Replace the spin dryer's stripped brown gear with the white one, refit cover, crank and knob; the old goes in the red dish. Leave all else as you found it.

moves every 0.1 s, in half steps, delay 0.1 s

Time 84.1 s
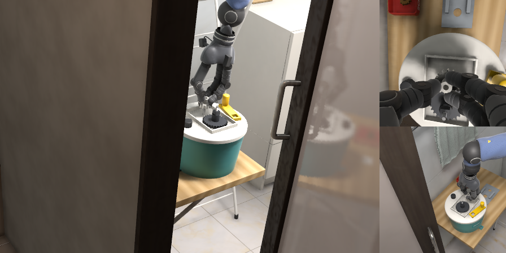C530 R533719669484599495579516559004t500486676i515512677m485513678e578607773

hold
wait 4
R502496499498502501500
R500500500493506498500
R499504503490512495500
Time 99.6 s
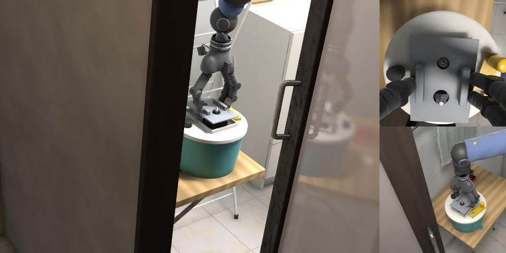C530 R538722664500600501580499560074t500451676i515548678m485548678e575601759

R502496499503502501500
R502502499
R504504499
R504506499
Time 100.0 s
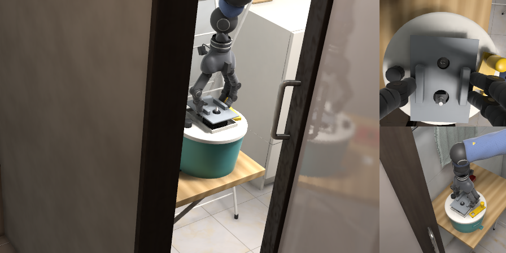C530 R538722664500600502580498559074t500451676i515548678m485548678e575601758

R502506499
R502506499
R504506499
R504506499
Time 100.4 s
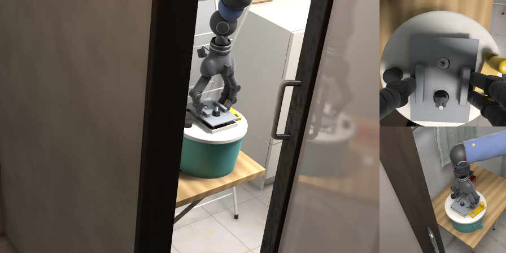C530 R538724664500600502580498559074t500451676i515548678m485548678e575602758

R502506499
R502506499
R502506499
R504506499
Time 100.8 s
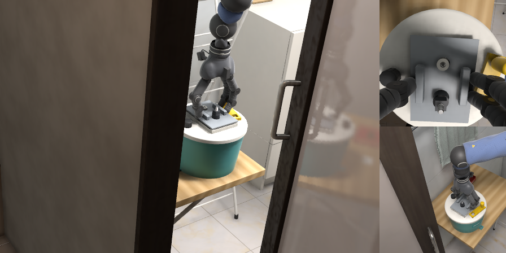C530 R538726664500600502580498559074t500451676i515548678m485548678e574603758

R504506499
R502496499
R502496499
hold
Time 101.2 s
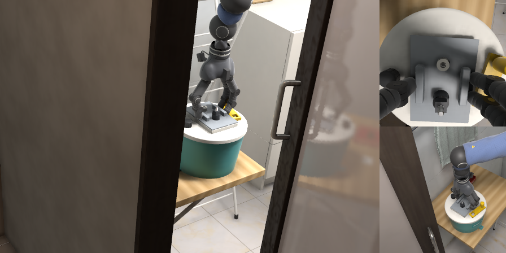C530 R538727664500600502580498559074t500451676i515548678m485548678e574604758

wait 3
Rt500512499i500488498m500490499
R502494499t500505500i500495500m500496500
R502492499t500499500i500501500m500501500
R504490499t500498500i500502500m500502500
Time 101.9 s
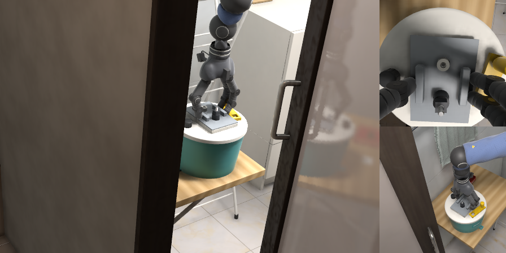C530 R538727664500600502580498559075t500451676i515548678m485548678e574604758

R504478499501498502500t500497500i500504500m500504500
R504460500503496503500t500496500i500505500m500505500
R510438503509488514500t500495500
R519424510518478525500t500497500
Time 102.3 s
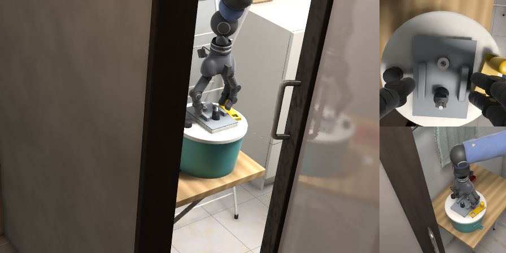C530 R538722664499600503580499561081t500448677i515552678m485552678e575601758

R536440527526470535500e523432476
R549466546532466539500e524432468
R557486556536466540500e532414443
R558496557535468536500e543398416
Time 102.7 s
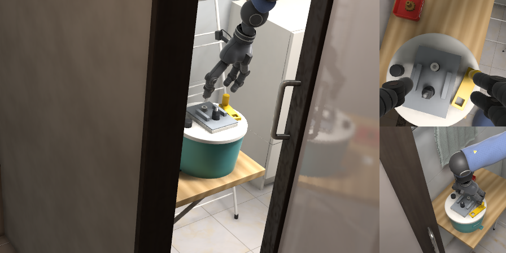C530 R544710670473595517565505576086t500445677i515554678m485554678e580587754

R548498548528476530500e532426424
R533498532520484520500e512468446
R517500517512492508500e501494474
Re498502490
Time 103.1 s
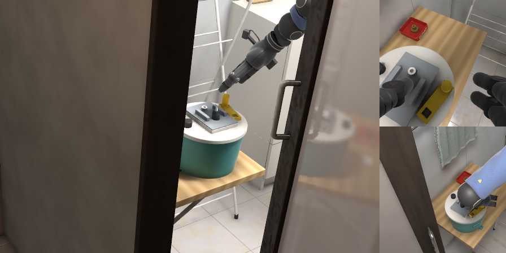C530 R554710681449581527548501588086t500445677i515554678m485554678e587571739

R503498501
R504496499500500500500
hold
R504498499t500504500i500496500m500496500
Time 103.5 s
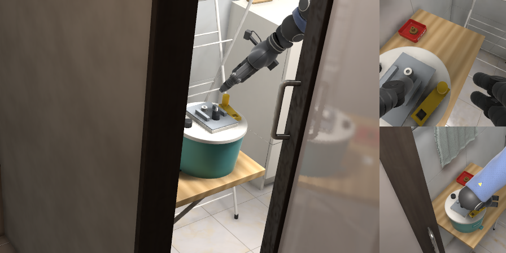C530 R554710682448580528547500588086t500445677i515554678m485554678e587570738

R500504500t500512500i500488500m500488500
R499512503t500512500
R495522504501500502500t500512500i500488500m500488500
R493528505t500512500i500488500m500488500
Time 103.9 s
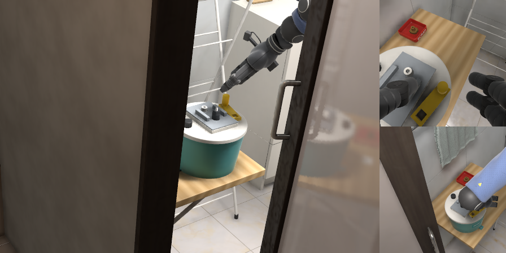C530 R553711682448581528547500588068t500454677i515545678m485545678e587572738

R496532501t500512500i500488500m500488500
R498534501t500501500i500498500m500499500
R500534500t500506499i500494499m500495499e484526491
R503530501t500501500i500499500m500499500e486522492
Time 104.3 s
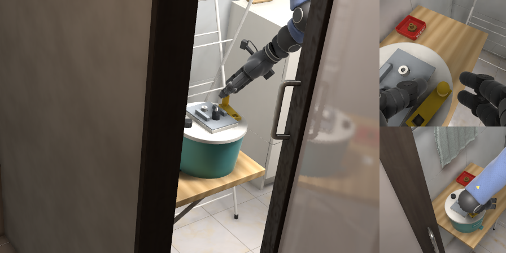C530 R552719683447580528547500588045t500466677i515533678m485533678e583577735

R504522499t500508499i500494499m500494499
R504516499t500502500i500497500m500497500
Rt500503499i500497499
R502500499t500508498i500493499m500493499
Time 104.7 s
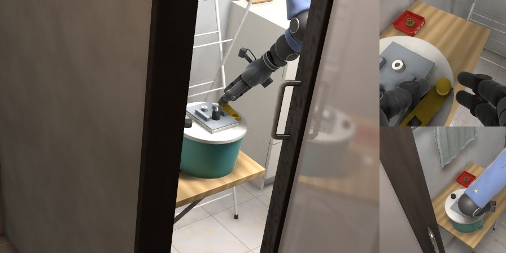C530 R552725683447580528547500588037t500470676i515530678m485530678e581580733

Rt500502500i500499500m500499500
Rt500506499i500495499m500495499
Rt500500502i500498501m500498501
R502496499t500509502i500490501m500490501
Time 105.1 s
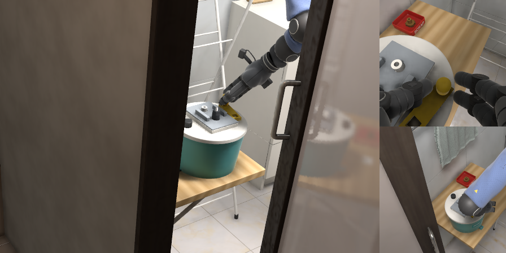C530 R552725683447580528547500588029t500474675i515526677m485527677e581581733

Rt500508501i500490501m500490501
R502496499t500502500i500498500m500498500
Rt500506497i500495498m500495498
Rt500510496i500493497m500493497
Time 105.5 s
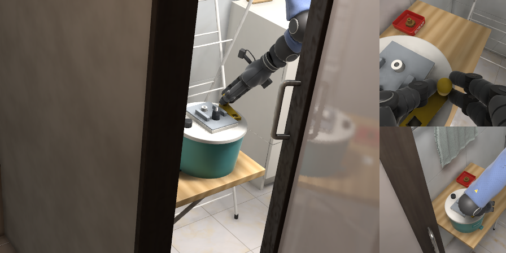C530 R551725683447580528547500588015t500481677i515519679m485519679e581581733

Rt500512496i500491497m500491497
Rm500491497
R502494499
R502482499
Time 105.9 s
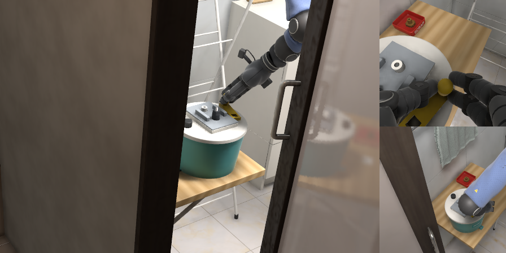C530 R551725683447580528547500588012t500483676i515518678m485518678e581581733

R504466499i500492497
R504444499500496500500
R501424497500494500500e529458543
R486414490500490500500e532456546
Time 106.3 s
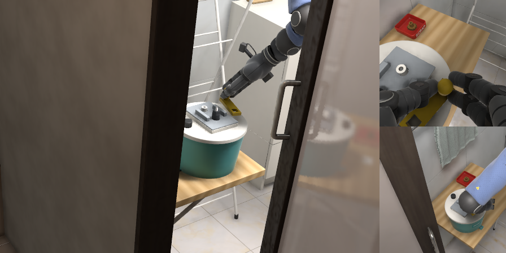C530 R551719683447580527546500589012t500483676i515517677m485518678e583577737

R468418478500486500500e526468546
R441448462500482500500e509492531
R425480453500480500500
R436504460501482502500
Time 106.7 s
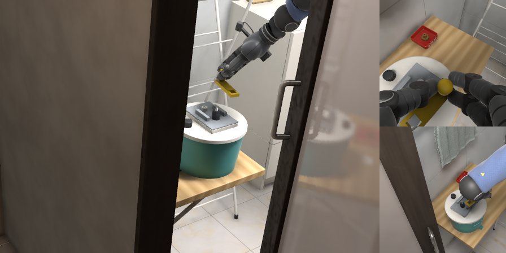C530 R544703678444580521536500593012t500483676i515517677m485518678e589569745

R458516473501488502500
R482522485499492503500
R499520496
R504512500
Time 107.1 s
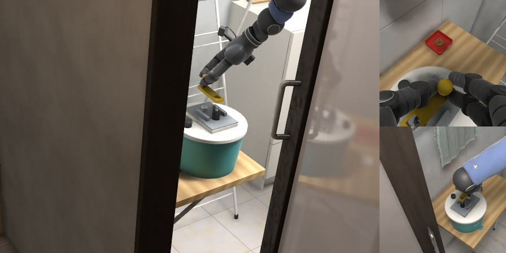C530 R533707672442580516527500596012t500483676i515517677m485518678e586574745

hold
hold
R504498499
hold
hold
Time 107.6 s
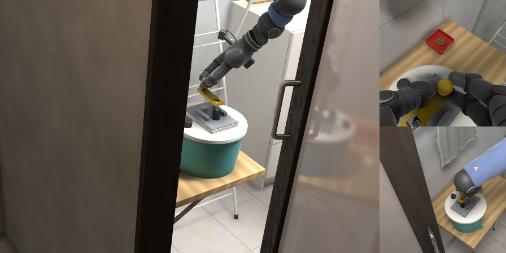C530 R533708672442580516526500596012t500483676i515517677m485518678e585575745

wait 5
R504496499500498500500
R503498497501496497500
R501498497502496495500
R501498497
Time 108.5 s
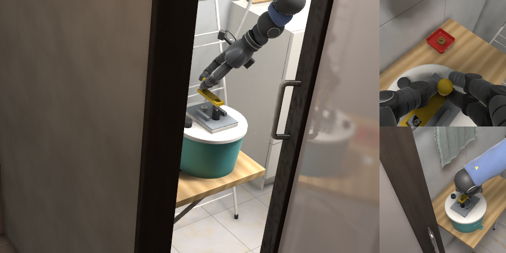C530 R533708672443581515525499597012t500483676i515517677m485518678e585575745

R503498497501496497500
R503498497502494495500
R501500497
R502504499e497504497
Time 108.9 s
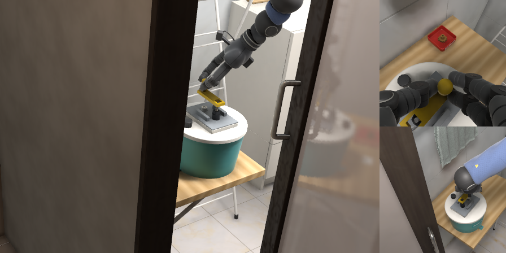C530 R533709671445582514522497598012t500483676i515517677m485518678e585576746

R504508499
R503506497
R504508499
R502508499
